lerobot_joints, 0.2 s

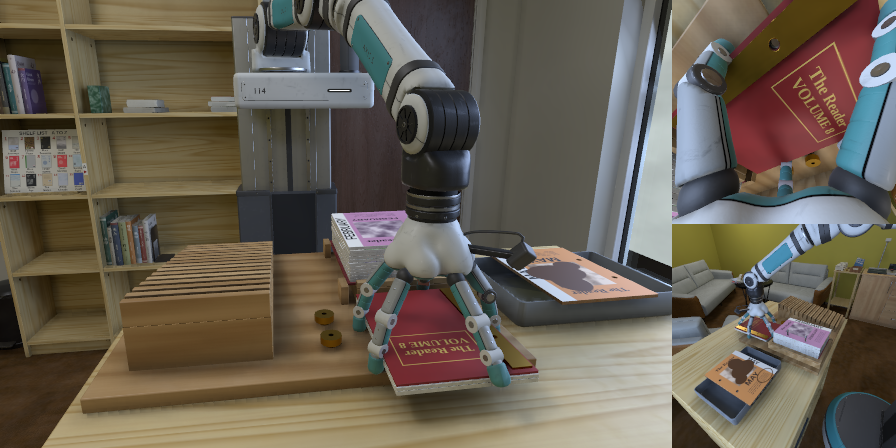R joints -14 84 41 -1 55 102, 752 172 33, 0 -1 -100, 4 -100 1, 155, tips 0 -87 147, 112 -36 129, 45 71 148, -46 71 148, -112 -36 129. Torso joints 866. Base. Camera 1215 17 303, -96 10 -26, 10 99 -1
{"j1.pos": -14.0, "j2.pos": 83.9, "j3.pos": 40.6, "j4.pos": -0.5, "j5.pos": 55.4, "j6.pos": 102.0, "grip.pos": 98, "thumb_x.pos": 0.0, "thumb_y.pos": -87.5, "thumb_z.pos": 146.7, "index_x.pos": 112.4, "index_y.pos": -35.9, "index_z.pos": 129.2, "middle_x.pos": 45.4, "middle_y.pos": 70.9, "middle_z.pos": 147.7, "ring_x.pos": -45.6, "ring_y.pos": 70.9, "ring_z.pos": 147.7, "little_x.pos": -112.1, "little_y.pos": -35.7, "little_z.pos": 129.4, "t1.pos": 866.5, "forward.pos": 0.0, "left.pos": 0.0, "turn_left.pos": 0.0}

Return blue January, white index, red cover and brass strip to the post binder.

{"j1.pos": -14.0, "j2.pos": 83.5, "j3.pos": 41.1, "j4.pos": -0.6, "j5.pos": 55.3, "j6.pos": 102.0, "grip.pos": 88, "thumb_x.pos": 0.0, "thumb_y.pos": -34.9, "thumb_z.pos": 148.9, "index_x.pos": 106.9, "index_y.pos": -34.6, "index_z.pos": 133.6, "middle_x.pos": 32.8, "middle_y.pos": 27.1, "middle_z.pos": 150.7, "ring_x.pos": -33.1, "ring_y.pos": 28.0, "ring_z.pos": 150.7, "little_x.pos": -106.2, "little_y.pos": -34.2, "little_z.pos": 134.3, "t1.pos": 866.4, "forward.pos": 0.0, "left.pos": 0.1, "turn_left.pos": 0.0}
